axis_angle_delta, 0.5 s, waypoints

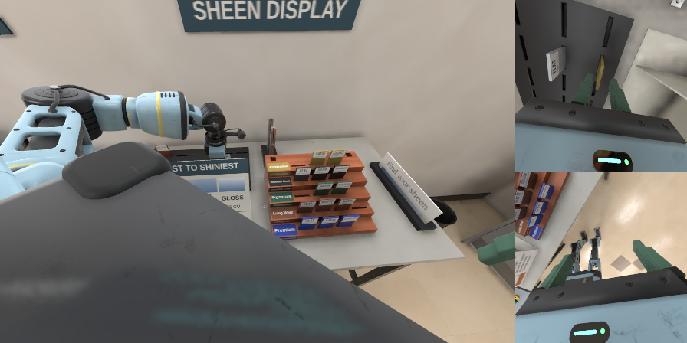R 317 -235 344, 0 0 -100, 1 -100 0, 110. L 398 416 112, -1 0 -100, -79 -61 0, 31. Base. Head 33 47. Camera 83 44 589, 57 38 -73, 55 -83 0

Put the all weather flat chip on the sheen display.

right position: 0.0 0.0 0.0
left position: 0.1 0.3 -3.3; rotation: 0.15 -0.77 0.62 0.1
base: 0.0 0.0 0.0
